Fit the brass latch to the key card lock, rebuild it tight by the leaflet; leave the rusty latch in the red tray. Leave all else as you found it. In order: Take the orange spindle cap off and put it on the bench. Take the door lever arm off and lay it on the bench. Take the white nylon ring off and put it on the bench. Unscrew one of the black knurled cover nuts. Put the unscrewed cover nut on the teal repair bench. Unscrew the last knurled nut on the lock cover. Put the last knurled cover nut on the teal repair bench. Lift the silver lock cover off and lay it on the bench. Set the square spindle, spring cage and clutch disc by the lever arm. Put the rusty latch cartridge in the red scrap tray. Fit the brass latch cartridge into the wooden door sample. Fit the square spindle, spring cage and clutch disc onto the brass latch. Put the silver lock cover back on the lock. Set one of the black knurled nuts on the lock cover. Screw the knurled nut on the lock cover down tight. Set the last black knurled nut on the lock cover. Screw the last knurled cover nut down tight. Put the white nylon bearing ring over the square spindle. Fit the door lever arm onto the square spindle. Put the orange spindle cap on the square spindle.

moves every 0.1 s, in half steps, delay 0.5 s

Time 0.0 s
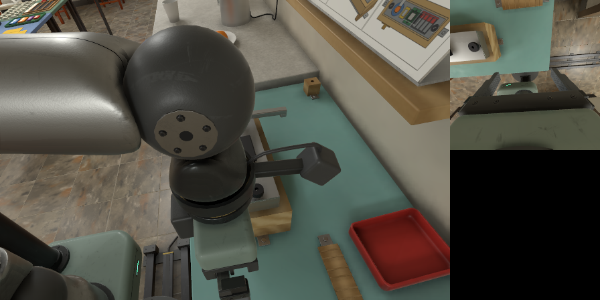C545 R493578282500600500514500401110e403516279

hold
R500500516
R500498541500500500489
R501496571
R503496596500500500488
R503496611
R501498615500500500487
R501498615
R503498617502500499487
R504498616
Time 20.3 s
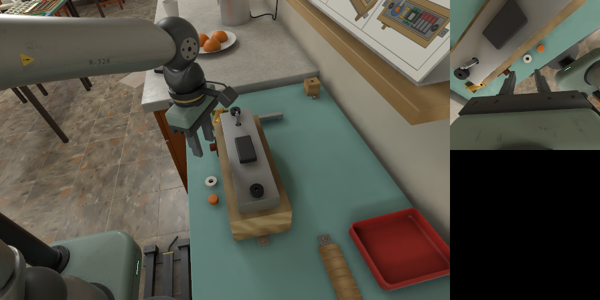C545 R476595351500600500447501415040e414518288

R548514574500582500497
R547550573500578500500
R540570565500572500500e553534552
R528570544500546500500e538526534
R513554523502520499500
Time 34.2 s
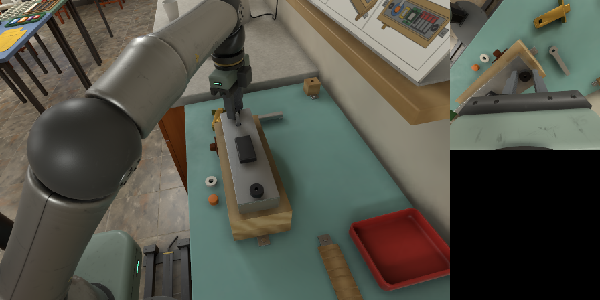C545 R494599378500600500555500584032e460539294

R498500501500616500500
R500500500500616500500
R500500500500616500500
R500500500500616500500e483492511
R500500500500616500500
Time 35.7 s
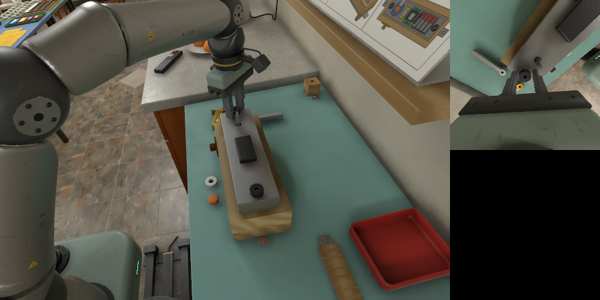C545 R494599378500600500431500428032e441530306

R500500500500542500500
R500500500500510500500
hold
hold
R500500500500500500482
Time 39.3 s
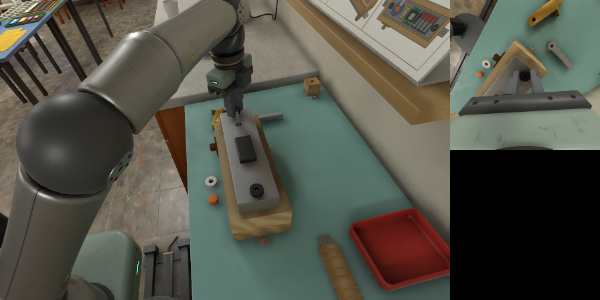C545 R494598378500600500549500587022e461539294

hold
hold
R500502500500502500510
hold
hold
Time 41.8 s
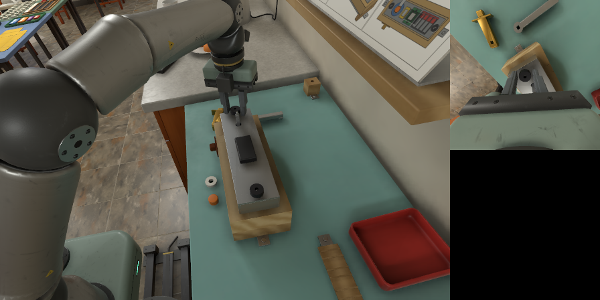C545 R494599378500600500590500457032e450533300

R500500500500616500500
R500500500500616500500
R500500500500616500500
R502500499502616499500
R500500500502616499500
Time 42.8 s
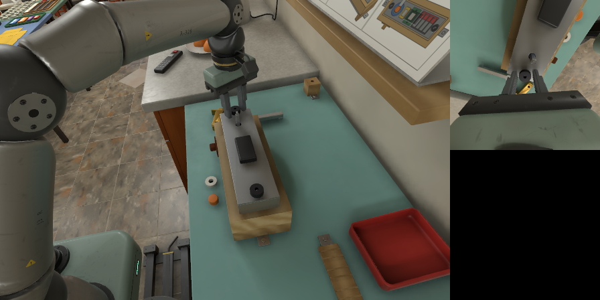C545 R494599378500600500411500454032e439529307

hold
hold
R500500500500500500482
hold
R500500500
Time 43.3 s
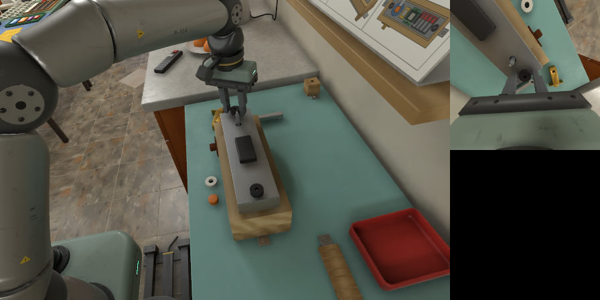C545 R494598379500600500411500545032e437529309

hold
R500500500500490500500
R500500500500450500500
R500500500500408500500
R500500500500388500500
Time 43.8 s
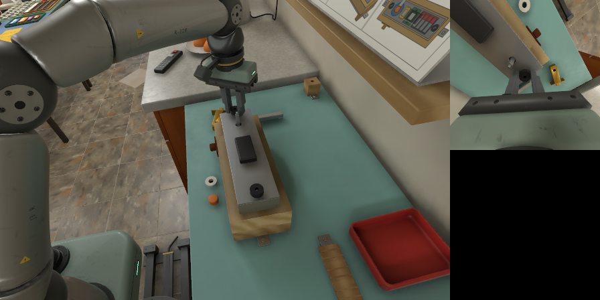C545 R494598378500600500412500547023e436529309

R500500500500384500500
R500500500500384500500
R500500500500382500500e520504486
R500500500500382500500
R500500500500384500500
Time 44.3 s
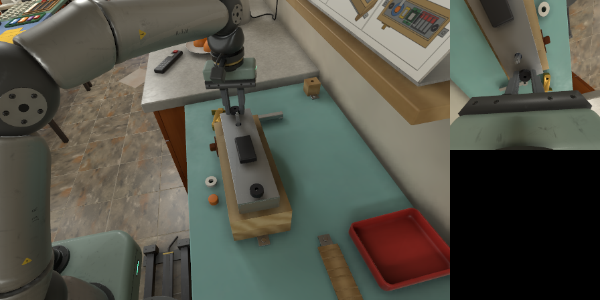C545 R494598378500600500400500502023e437529308

R500500500500384500500
R500500500500384500500
R500500500500384500500e521506485
R500500500500384500500
R500500500500384500500
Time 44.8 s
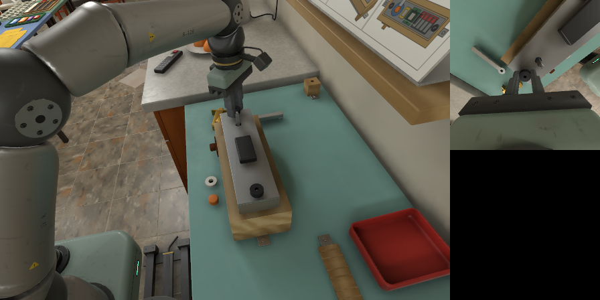C545 R494598378500600500455500411023e442530305

R500500500500384500500
R499500498500382500500e526512484
R499500498500384500500
R499500498500384500500
R500500500500384500500
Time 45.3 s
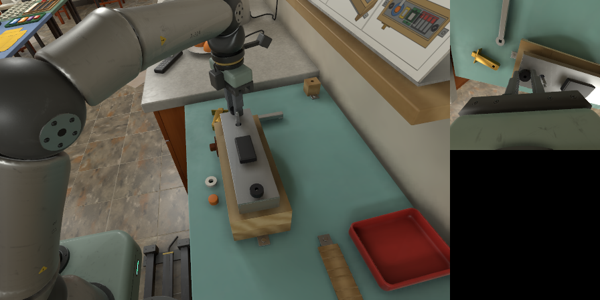C545 R494598379500600500559500419023e447531302

R500500500500384500500
R500500500500384500500e533520483
R502500499500384500500
R502500499500384500500
R502500499500384500500
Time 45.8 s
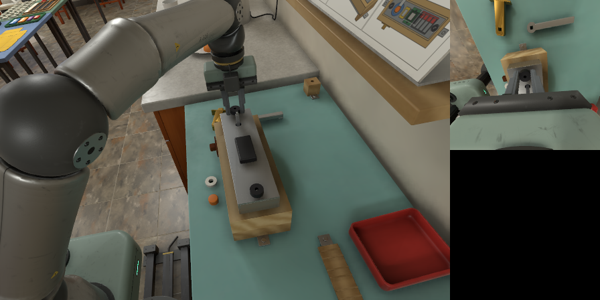C545 R494598379500600500599500517023e453534298

R500500500500384500500
R500500500500384500500e535530489
R502500499500390500500
R502500499500432500500
R500500500500478500500
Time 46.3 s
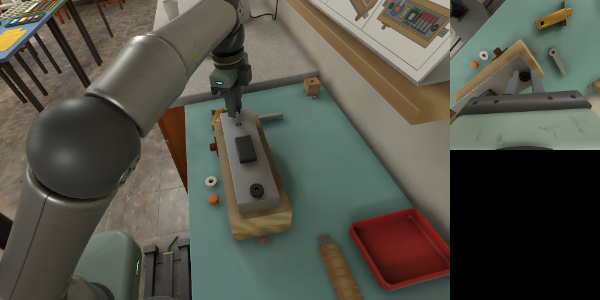C545 R494598379500600500529500596023e461540294

hold
hold
R502500499500500500510
R502500499500500500509
hold
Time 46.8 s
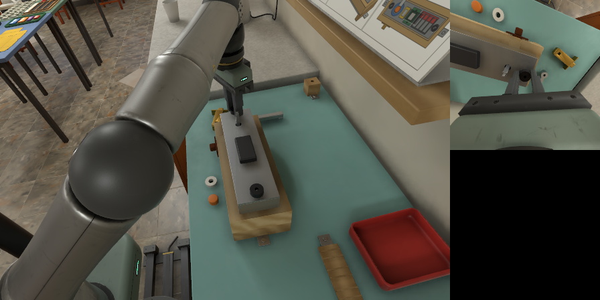C545 R494598378500600500447500585023e469546292

hold
R498502501500526500500
R498502501500572500500
R498498501500604500500
R500498500500614500500e472478510
R500500500500614500500
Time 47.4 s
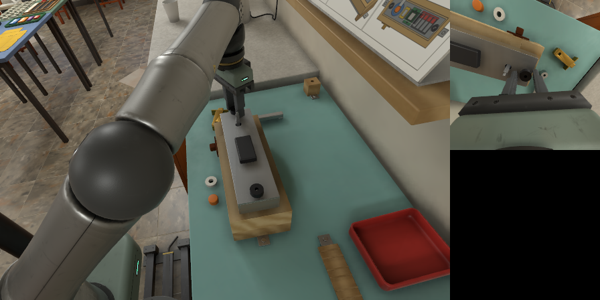C545 R494598378500600500447500585032e469546292

R500500500500614500500
R498498501500614500500
R500500500500614500500
R500500500500614500500e475484510
R500500500500614500500
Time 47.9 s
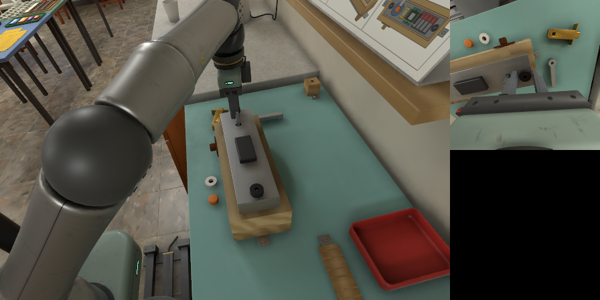C545 R494598378500600500513500599032e463541293

R502500499500614500500
R500500500500616500500
R500500500500616500500
R500500500500614500500
R498500501500588500500
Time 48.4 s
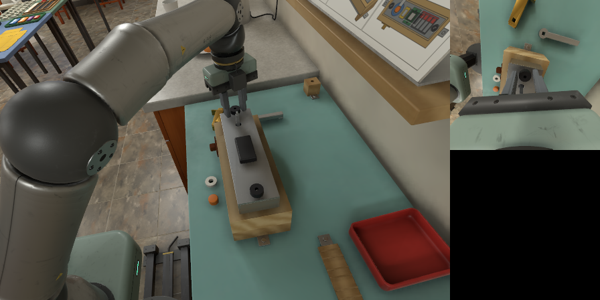C545 R494598379500600500594500535032e455536297

R500500500500542500500e498498501
hold
hold
hold
hold
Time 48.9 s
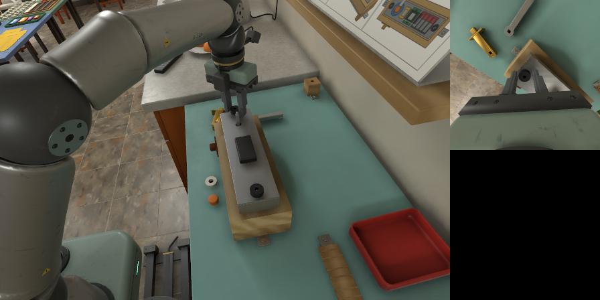C545 R494598378500600500574500433032e448532301

R500500500500500500482
hold
hold
hold
R500500500500492500500
R500500500500452500500
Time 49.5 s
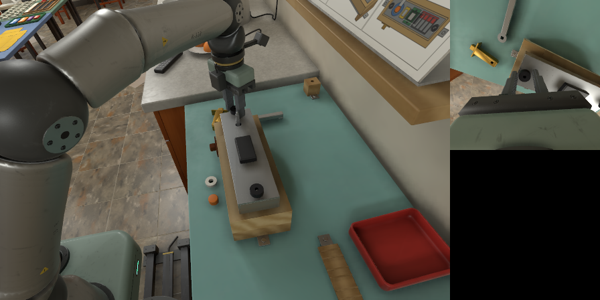C545 R494598378500600500560500420032e448532301

R500500500500408500500
R500500500500390500500
R500500500500386500500
R500500500500384500500e529516484
R500500500500386500500
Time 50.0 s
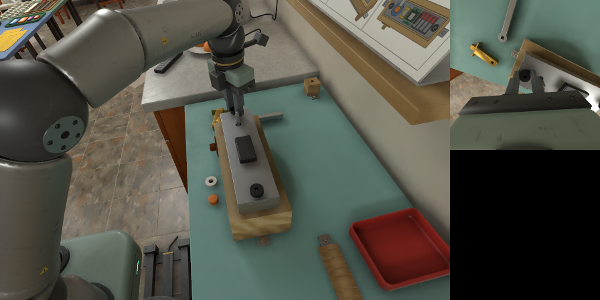C545 R494598378500600500562500422023e448532301

R500500500500386500500
R500500500500384500500
R500500500500384500500e533520486
R500500500500386500500
R500500500500386500500
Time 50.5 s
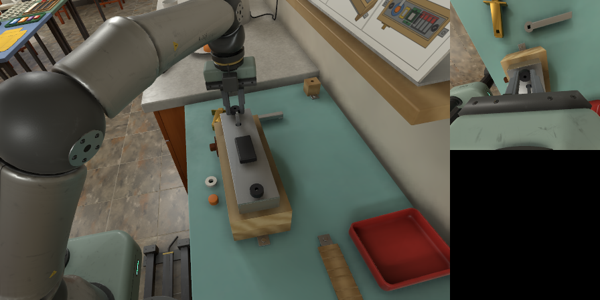C545 R494598378500600500600500509022e454535298

R500498500500386500500
R500496500500386500500e532530492
R500494500500394500500
R502494499500434500500
R500496500500476500500
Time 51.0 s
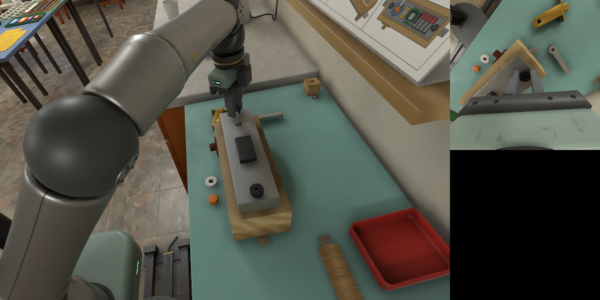C545 R494598378500600500538500593022e461540294

R500500500
hold
R500498500500502500490
R500490500
R497478500500504500500
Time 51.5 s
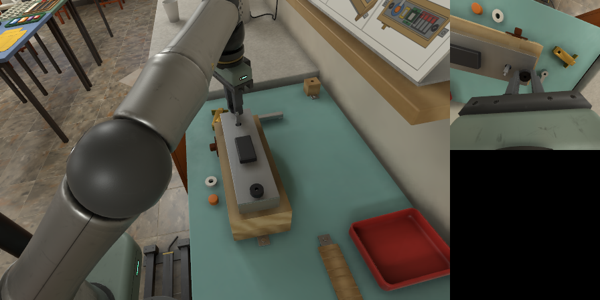C545 R494597378500600500448500586022e468546292

R493446501500524500500
R487418503500550500500
R477410503500578500500
R466418502498598501500e452464521
R453438505500602500500e452466514
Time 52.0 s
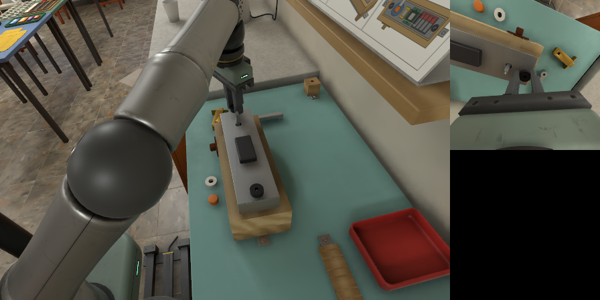C545 R494596378500600500447500585022e468546292

R447462507500600500500
R445500506500600500500
R451532507500602500500
R463552505500606500500
R473562504500608500500
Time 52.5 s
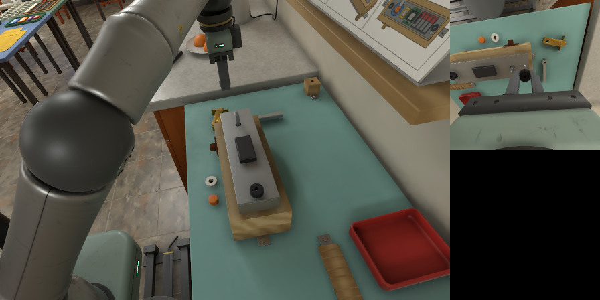C545 R489577379500600500500500600022e458538296

R480566501501608502500
R484566500501608502500e480490501
R488568502500608500500e487494506
R491572502500608500500
R490574500500606500500
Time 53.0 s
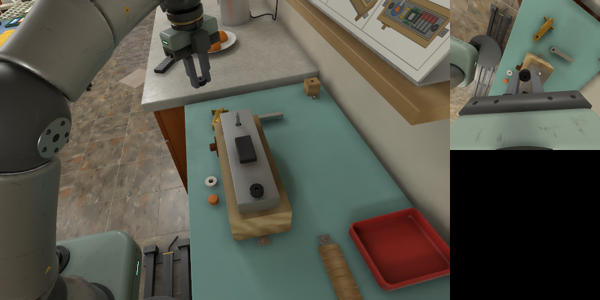C545 R476579381500600500583500556022e445529296

R492578499500606500500
R496586501500608500500
R496590501502602499500
R497584500502574499500
R497570500500542500500
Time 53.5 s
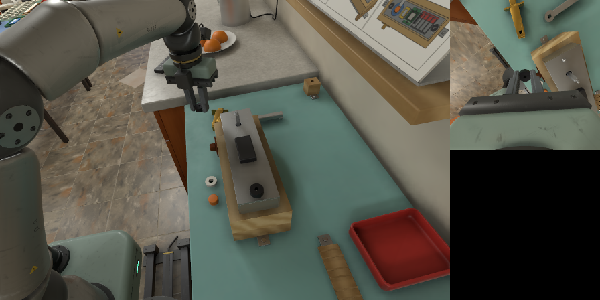C545 R472598381500600500591500458022e439526298

R500548500500518500500
R500526500
R502510499
R501504502500500500518
hold
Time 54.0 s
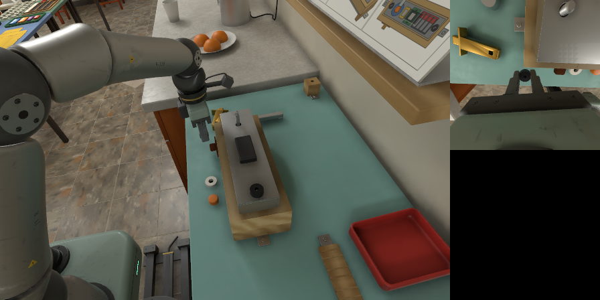C545 R470623381500600500518500402022e439529305

hold
hold
hold
hold
R500484500
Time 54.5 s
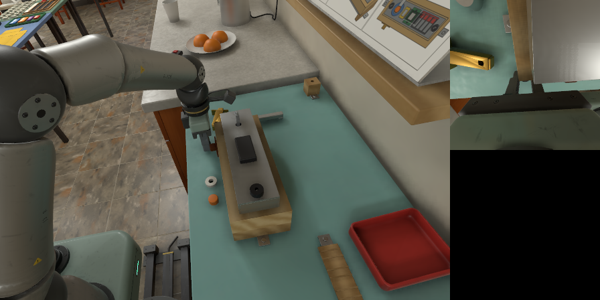C545 R470628381500600500514500401027e440529306

R500464500500502500500
R502436496500514500500
R504412492500530500500e473480476
R509396482500556500500
R514394473500578500497
R521400459500590500500
R527410447500596500500
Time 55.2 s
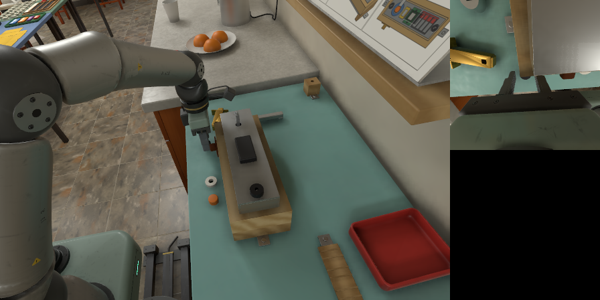C545 R470623381500600500512500401040e437527304

R533426437500600500500
R537440428498600501500
R543456420498600501500
R545470416500600500500
R544482412500598500497
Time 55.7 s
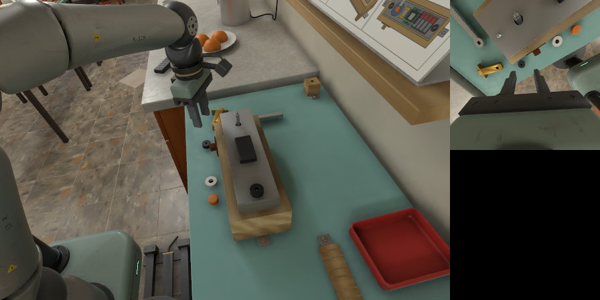C545 R474595374501600500449501414037e426521296

R547492409500598500500
R551504404500598500500
R553512400498596501500
R551524401498586501500
R547532409499572498500
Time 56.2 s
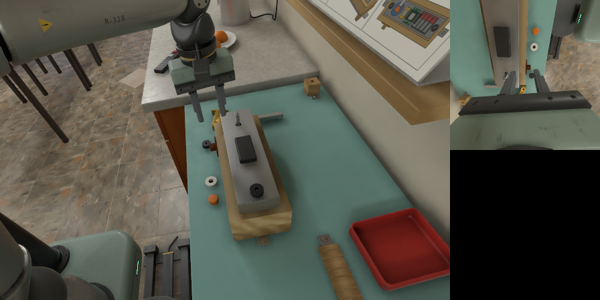C545 R484583355500600500401500483037e420519291

R535532432499544498500
R523530458499516498500
R510518481
hold
R500500500
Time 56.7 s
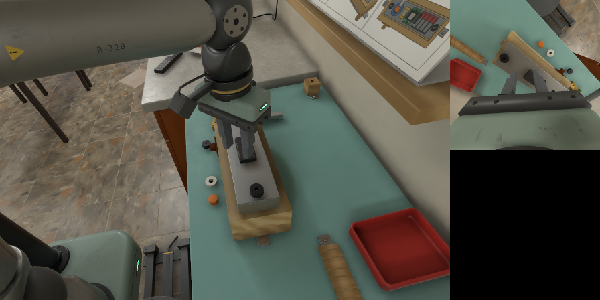C545 R497585328499600500426499567034e418518285

hold
R500504500
R498518501
R500534500
R501538502
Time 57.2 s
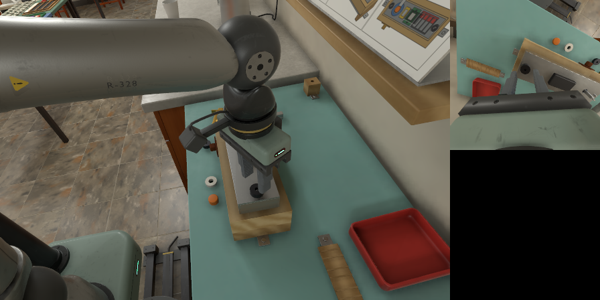C545 R502590318500600500441500581034e419518284

R501532502
R500520500
R500510500
hold
hold
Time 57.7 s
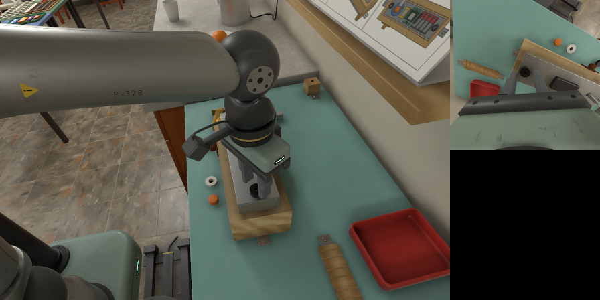C545 R502595318500600500441500580034e420518284

R500498500501500502480
hold
hold
hold
hold
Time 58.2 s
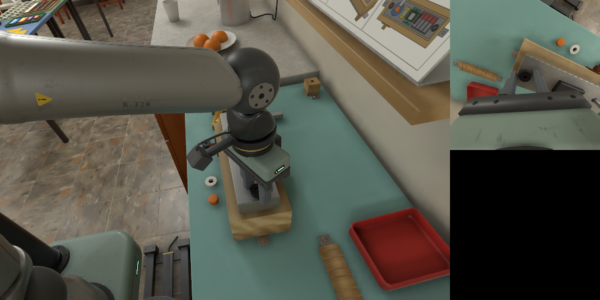C545 R503599318500600500441500580034e421519285

hold
R500500500500450500500
R501500502500402500500
R501500502500386500500
R501500502500384500500
R498500501500382500500
R498500501500382500500
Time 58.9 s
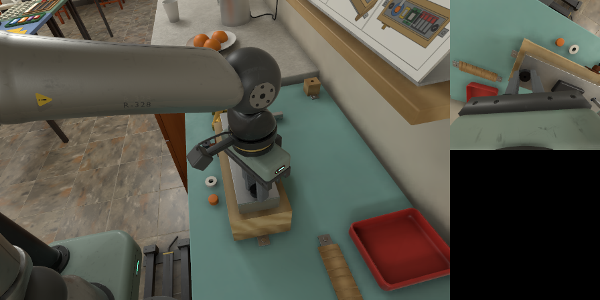C545 R502599318500600500437500577023e421519285

R498500501500384500500
R498500501500384500500
R499500498500384500500
R499500498500384500500
R499500498500384500500
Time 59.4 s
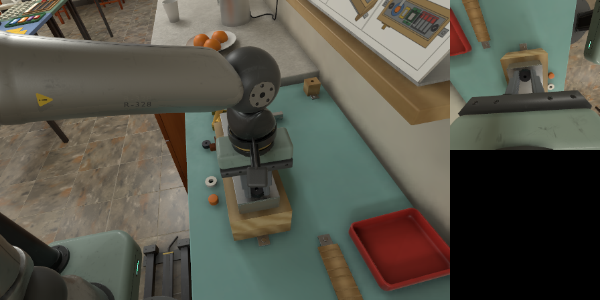C545 R502599318500600500405500469023e422519284

R499500498500382500500
R499500498500382500500
R499500498500384500500
R499500498500384500500
R499500498498384501500
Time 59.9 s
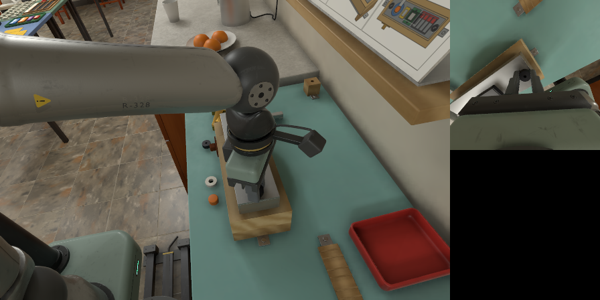C545 R502599318501600500485500401022e421519283

R500500497498382501500
R500500497500382500500
R502500499500384500500e507502489
R502500499500384500500
R502500499500384500500
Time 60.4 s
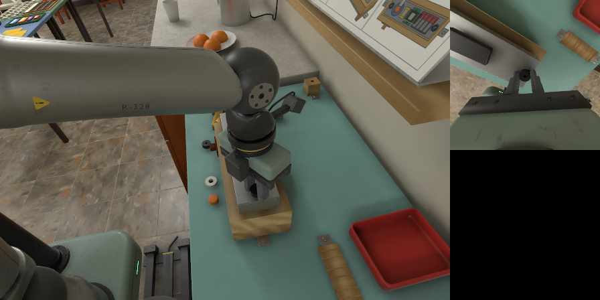C545 R502599318500600500575500434022e421519283

R502500499500384500500
R502500499500384500500
R502500499500382500500
R502500499500382500500
R502500499500392500500
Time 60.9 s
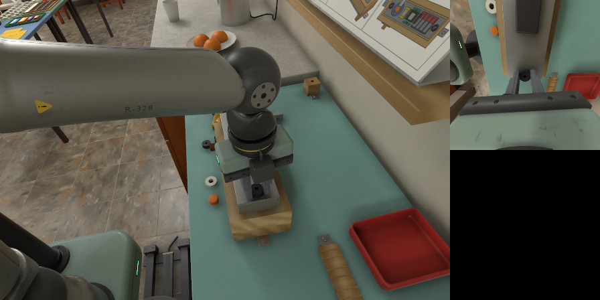C545 R503599318500600500593500537022e423519281

R502500499500434500500
R502500499500476500500
hold
hold
R502500499500502500510
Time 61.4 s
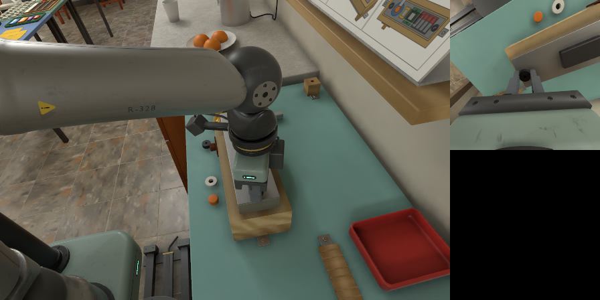C545 R503599318500600500508500600022e424519280

hold
hold
hold
R500500503500508500500
R498500501500550500500
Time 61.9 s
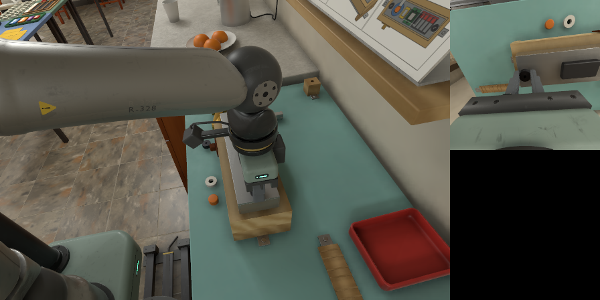C545 R503599318500600500488500599032e424519280

R497500500500594500500
R499500498500612500500
R500500500500616500500
R500500500500616500500
R500500500500616500500
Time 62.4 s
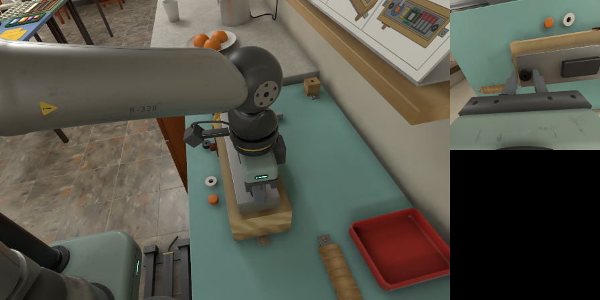C545 R503599318499600500496500600032e424519280

R500500500498616501500
R500500500498616501500
R500502500500616500500
R500500500500616500500
R500500500500616500500
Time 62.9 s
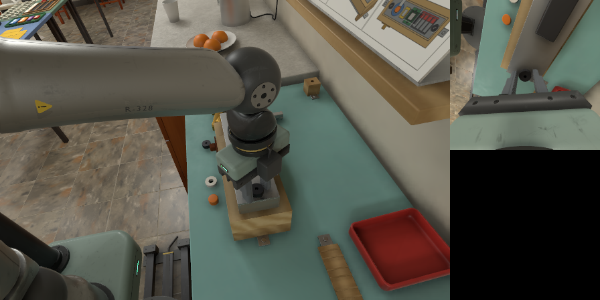C545 R503599318500600501591500542032e423519281

R500500500500618500500
R500500500500618500500
R500500500500616500500
R500500500500616500500
R498500501500616500500
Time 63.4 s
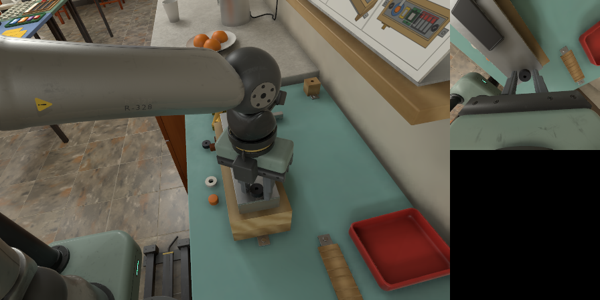C545 R503599318500600500585500447032e422519282

R500500500500616500500
R500500500500616500500
R500500500500616500500
R500500500500616500500
R500500500500618500500
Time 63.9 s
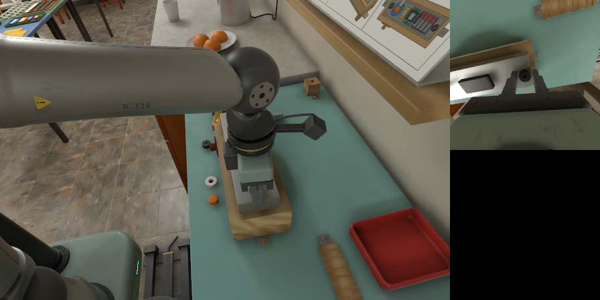C545 R503599318500600500490500401032e422519283

R500500500500618500500
R500500500500616500500
R500500500500616500500
R500500500500616500500
R500500500500608500500
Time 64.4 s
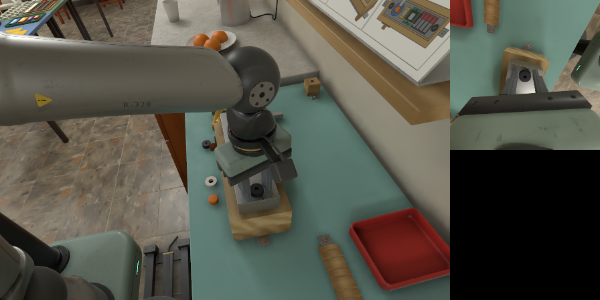C545 R502599318500600500407500464032e421519284

R500500500499566498500
R500500500499524498500
hold
hold
R500500500500498500482
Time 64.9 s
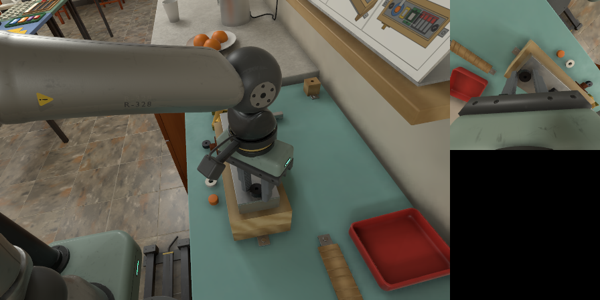C545 R502599318499600500426500567032e421519285

hold
hold
hold
R500500500500492500500
R500500500500452500500
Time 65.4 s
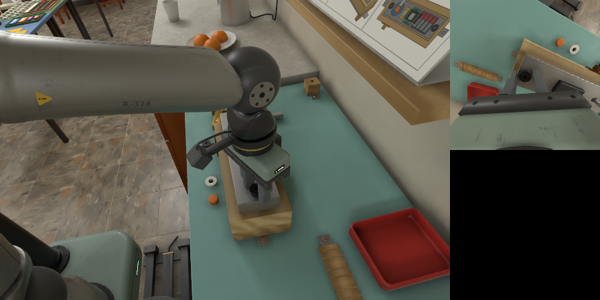C545 R502599318500600499441500581030e421519285

R500500500500408500500
R500500500500386500500
R500500500500384500500
R500500500500384500500
R500500500500382500500
R500500500500382500500
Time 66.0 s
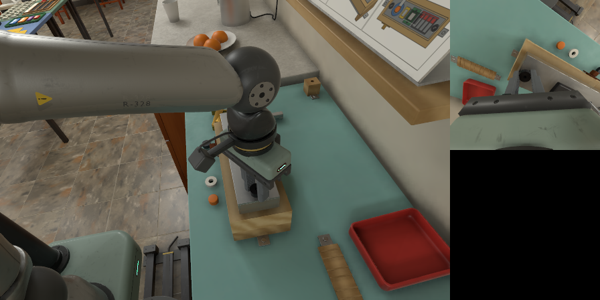C545 R502599318500600500429500570023e421519285

R500500500500384500500
R500500500500384500500
R500500500500384500500
R500500500500384500500
R500500500500384500500
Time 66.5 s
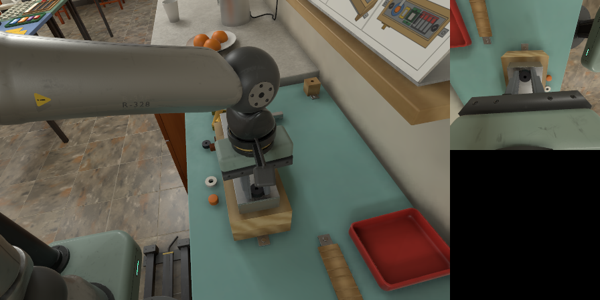C545 R502599318500600500405500469023e421519284

R500500500498384501500
R500500500498382501500e505500491
R500500500500382500500
R499500498500384500500
R499500498500384500500
